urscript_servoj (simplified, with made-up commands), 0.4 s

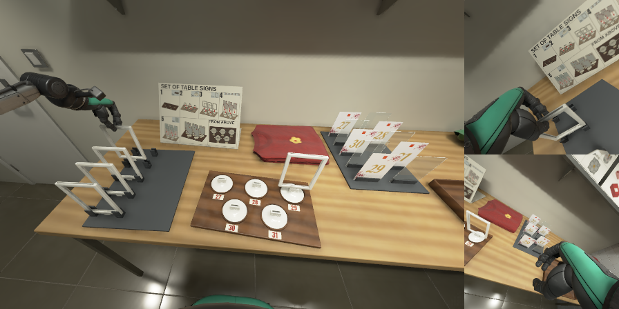R joints 100 121 -50 123 -77 95 -162, 239 -471 454, 1 0 -100, 98 -21 1, 22, tips 15 28 124, 24 65 125, 6 65 125, -10 40 66, -21 39 59. L joints 83 72 -80 79 80 -51 10, 581 472 228, 6 1 -100, -100 -3 -6, 4, tips 14 -35 124, 24 -53 126, 6 -54 125, -10 -41 58, -21 -41 53. Torso joints 353. Base. Head 4 41. Camera 98 6 566, 73 6 -68, 8 -100 0
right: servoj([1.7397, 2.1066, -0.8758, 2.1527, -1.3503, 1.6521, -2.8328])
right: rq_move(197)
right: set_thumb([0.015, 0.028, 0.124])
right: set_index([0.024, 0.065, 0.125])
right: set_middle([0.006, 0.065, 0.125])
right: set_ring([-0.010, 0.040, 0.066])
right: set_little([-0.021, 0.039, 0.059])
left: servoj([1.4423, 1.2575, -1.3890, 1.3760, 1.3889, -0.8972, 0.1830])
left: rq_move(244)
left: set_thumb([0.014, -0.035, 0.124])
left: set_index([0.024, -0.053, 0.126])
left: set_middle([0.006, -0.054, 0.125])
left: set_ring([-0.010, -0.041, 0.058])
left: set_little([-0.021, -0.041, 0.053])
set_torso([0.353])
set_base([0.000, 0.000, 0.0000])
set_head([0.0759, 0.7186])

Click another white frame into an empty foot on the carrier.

right: servoj([1.7402, 2.1095, -0.8806, 2.1552, -1.3511, 1.6483, -2.8337])
right: rq_move(196)
right: set_index([0.024, 0.065, 0.126])
right: set_middle([0.006, 0.066, 0.125])
left: servoj([1.4877, 1.2616, -1.4027, 1.6014, 1.2678, -0.9759, 0.4229])
left: rq_move(255)
left: set_thumb([0.017, -0.054, 0.118])
left: set_index([0.021, -0.043, 0.122])
left: set_middle([0.005, -0.047, 0.122])
left: set_ring([-0.010, -0.042, 0.056])
left: set_little([-0.022, -0.042, 0.051])
set_torso([0.354])
set_base([0.000, 0.000, -0.0002])
